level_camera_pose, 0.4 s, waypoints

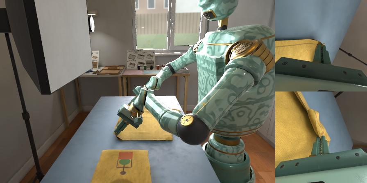R -54 416 1054, -74 67 3, -62 -70 35, 4. L -102 418 727, -64 77 1, -77 -64 2, 3. Base. Camera 461, -1 30 95, 100 2 0
R487604514426567503438430535004 L475604432436577501423436502003 B500500500

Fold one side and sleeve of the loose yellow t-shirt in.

R487604513426567503438430536006 L475604432435576501424435502000
